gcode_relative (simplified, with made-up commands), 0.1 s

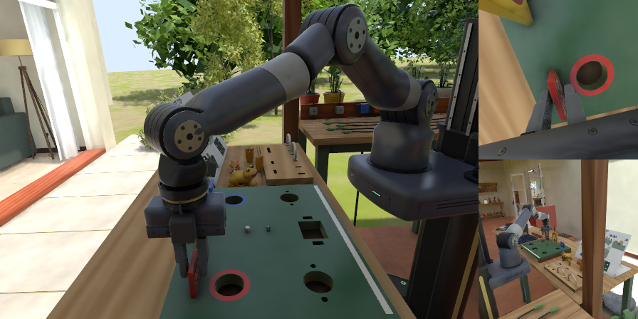R 634 306 82, 0 0 -100, -99 14 0, 20. Base. Camera 599 677 393, -12 -93 -34, -99 14 -5

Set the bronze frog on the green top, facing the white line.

G91 G1 X-1.0 Y-1.2 Z11.6
